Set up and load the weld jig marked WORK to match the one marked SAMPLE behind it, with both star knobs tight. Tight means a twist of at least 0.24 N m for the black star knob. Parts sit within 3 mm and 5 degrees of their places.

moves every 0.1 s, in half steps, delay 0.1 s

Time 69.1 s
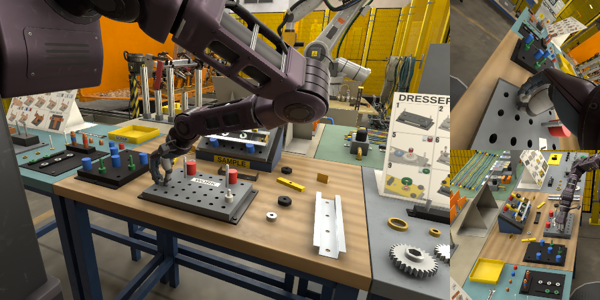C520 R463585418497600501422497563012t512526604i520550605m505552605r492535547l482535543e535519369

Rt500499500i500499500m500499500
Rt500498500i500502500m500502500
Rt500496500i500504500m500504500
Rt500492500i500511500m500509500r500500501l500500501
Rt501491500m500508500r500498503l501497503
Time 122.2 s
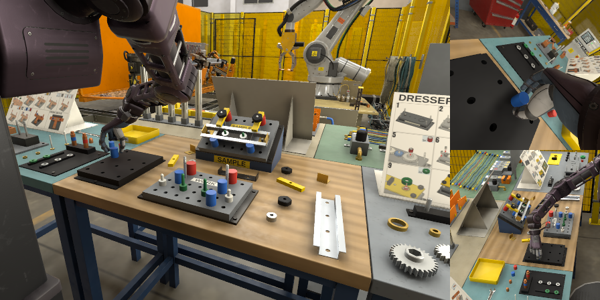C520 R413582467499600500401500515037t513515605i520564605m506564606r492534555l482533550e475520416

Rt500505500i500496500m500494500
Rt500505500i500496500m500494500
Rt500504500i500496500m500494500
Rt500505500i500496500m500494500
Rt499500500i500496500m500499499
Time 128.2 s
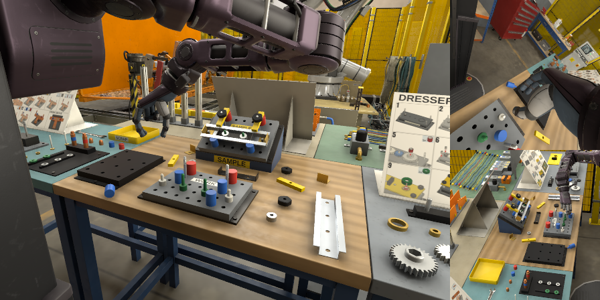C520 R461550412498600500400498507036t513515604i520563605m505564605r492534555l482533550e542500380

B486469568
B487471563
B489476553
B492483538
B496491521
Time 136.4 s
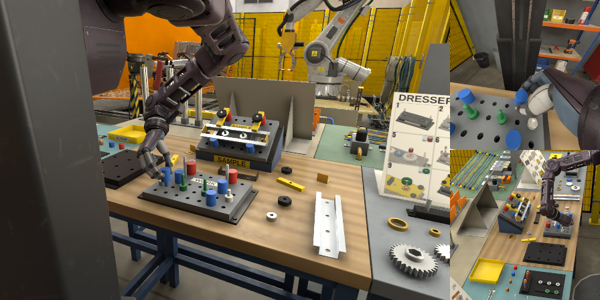C520 R466576409547582467442501419018t512522604i521553605m505553605r492536547l482535543e503499422

hold
hold
hold
R496498496504500504500
R498498494509500516500
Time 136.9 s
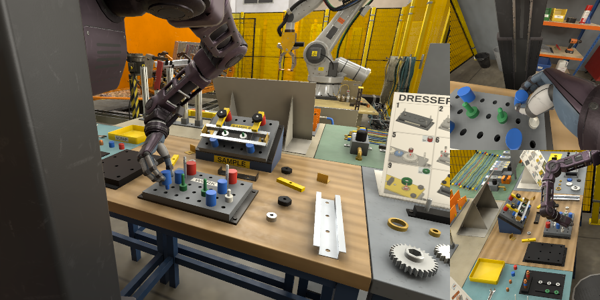C520 R466578409548582468442501419018t513522604i521553605m505553605r492536547l482535543e502500422

R498496492511500519500
R500498494507500514500
R498500496
R496504498
R496506500
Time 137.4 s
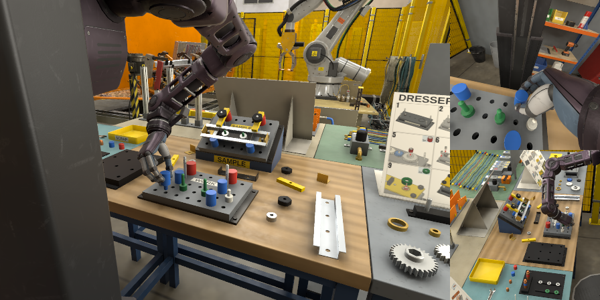C520 R466578408539588472442500419018t513522604i521553605m505553605r492536547l482535543e507499421

R498506500
R500506498
R498508498
R498508498
R498508498
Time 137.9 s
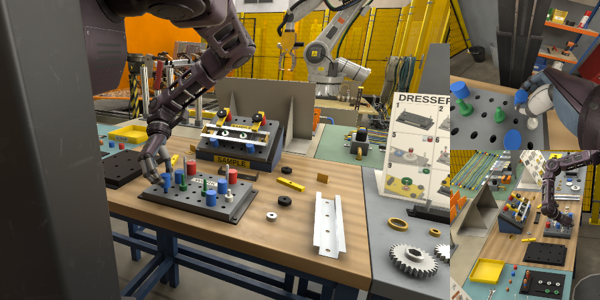C520 R466580408539588472442500419018t513522604i521553605m505553605r492536547l482535543e507501421

R498510498
R498510500
R498508500
R498508498
R498506498
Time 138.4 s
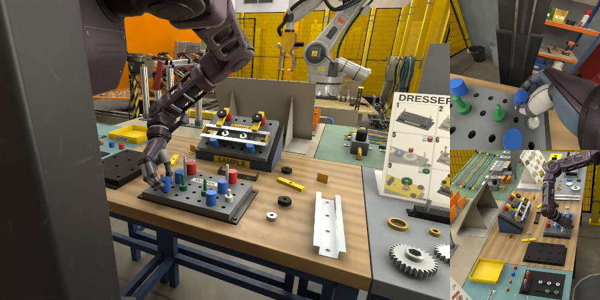C520 R466582408539588472442500419018t513522604i521553605m505553605r492536547l482535543e506502420

hold
hold
R498500498t502512497i498493498m500495498
Rt501505499i499497499m500498499
Rt500499500i500501500m500501500
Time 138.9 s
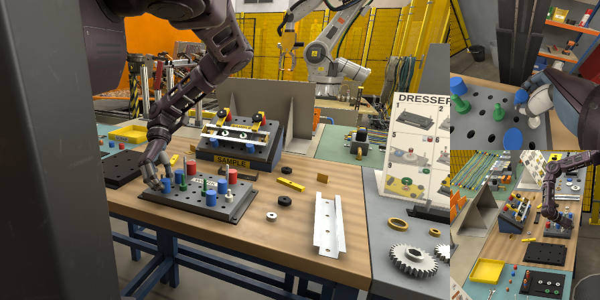C520 R466583408539588472442500419018t513522604i521553605m505553605r492536547l482535543e506503420

Rt500497500i500503500m500503500
Rt500495500i500505500m500505500
Rt500485500i500517500m500516500r500498502l501498502
Rt500481500i500522499m500522500r500499505l500499504
Rr500499504l500499503
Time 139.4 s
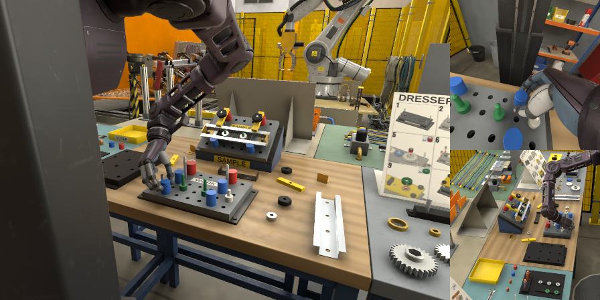C520 R466583408539588472442500419033t513515605i521562606m505561605r492535547l482534543e506503420

Ri499508500l500501504
Rr500500502l501499503
Rl501499503
Rr500500502l500499502
R498498500r500500502
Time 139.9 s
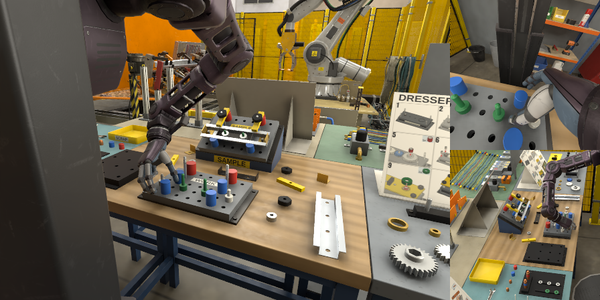C520 R466583408539588472442500419066t513500604i520578606m506578605r492534553l482533549e506503420

R498486498
R498470498r500500502
R498450498e512462507
R498436500e516450507
R498430498e520446505
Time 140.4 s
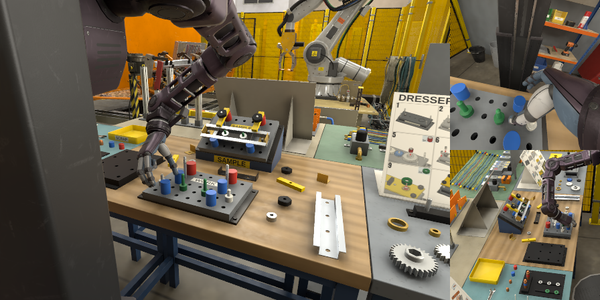C520 R466576408539588472442500419066t513500604i520578606m505578605r492534555l482532550e507500421

R498434498e516456503
R498448498e514464501
R498462498
R498478498
hold
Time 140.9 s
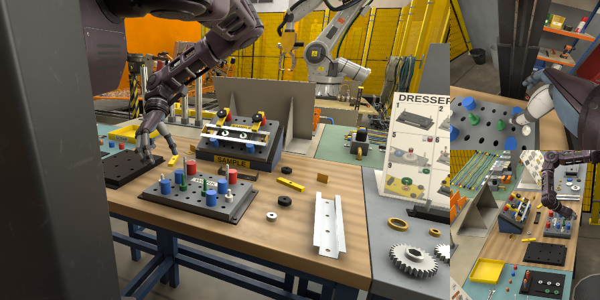C520 R466563408539588472442500419066t513500604i520578606m505578605r492534555l482533550e511489422

hold
hold
B497499498
B485497492
B469495484
B456493477
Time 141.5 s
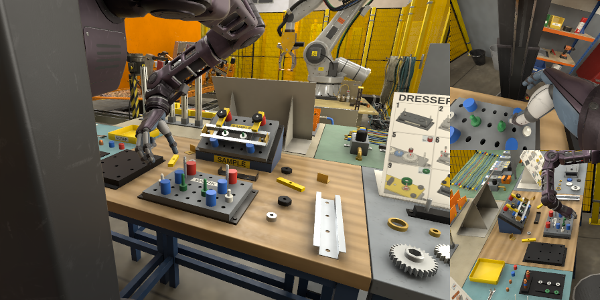C520 R467563407539587471441500419066t513500604i520578606m505578605r492534555l482533550e512489419

B452492474
B455493476
B466495482
B484497491
hold
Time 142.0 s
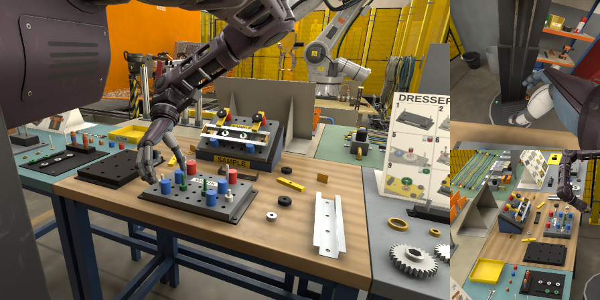C520 R475562380537588469435501424066t513500604i520578606m506578605r492534555l482533550e521489391

hold
hold
hold
hold
hold
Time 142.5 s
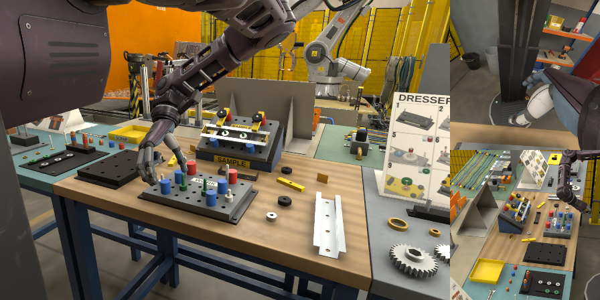C520 R475563381537588468435500424066t513500604i520578606m505578605r492534555l482533550e521489390

hold
hold
R498508498e500508500
R498520498e500522500
R498538498e500538500
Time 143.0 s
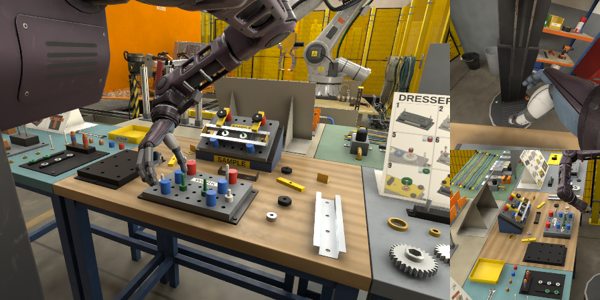C520 R475563381537588468435500424066t513500604i520578606m505578605r492534555l482533550e521489390

R498552498e498550500
R498554498e498552500
R496550498e498550500
R496546500e500548500
R498546498e500546500
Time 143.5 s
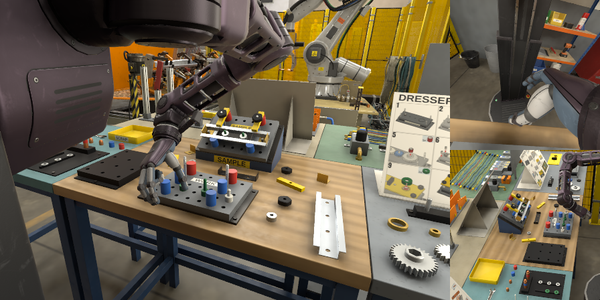C520 R475575381537588468435500424066t513500604i520578606m505578605r492534555l482533550e521500390

R498542500e500544500
R498540498e500540500
R498536498e500538500
R498528498e502530500
Re504516500
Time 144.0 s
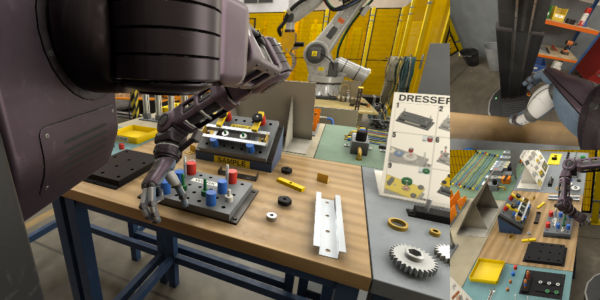C520 R475585381537588468435500424066t513500604i520578606m505578605r492534555l482533550e521511390

hold
hold
hold
hold
R500480498t500498500i500503499m500503500
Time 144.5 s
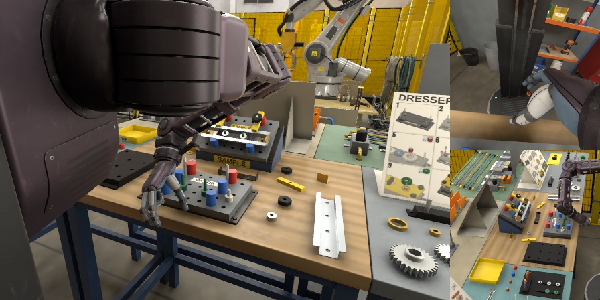C520 R475587381537588469435500424066t513500604i520578606m505578605r492534555l482533550e521513390

R508458500502504502500t500497500
R536446502504514504500t500498500i500502500
R566450502506526508500
R592468503511536509500e610468428
R604488502513540511500e613480410
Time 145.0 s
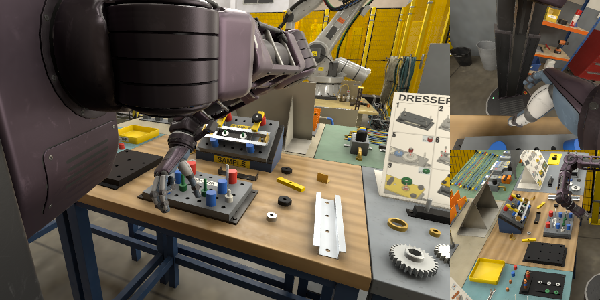C520 R483577381530590468426500432071t513498604i520581605m506581605r492534555l482533550e531507385

R606504502515542509500e603492402
R604508504515540509500e589502401
R604510504514540507500e577502400
R606510504514542507500e564504398
R606510504516542505500e553502401
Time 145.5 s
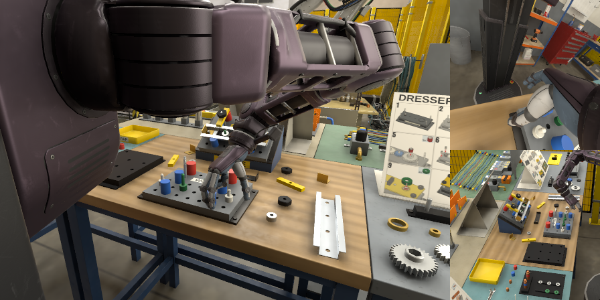C520 R509578382511595472408500462071t513498604i520581606m506581605r492534555l482533550e555505361

R604510504518542503500
R604510502518540501500
R602512502516540501500
R604510504518540501500
R604510504518542499500
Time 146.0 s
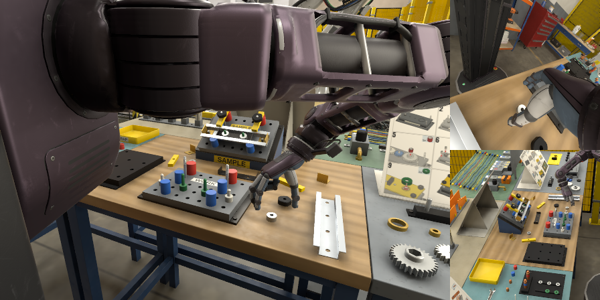C520 R535581384500599484400499496071t513498604i520581606m506581605r492534555l482533550e564506339

R600510504518540497500
R594510503516538495500
R578508504514532495500
R562506503510524495500
R540504502506516498500
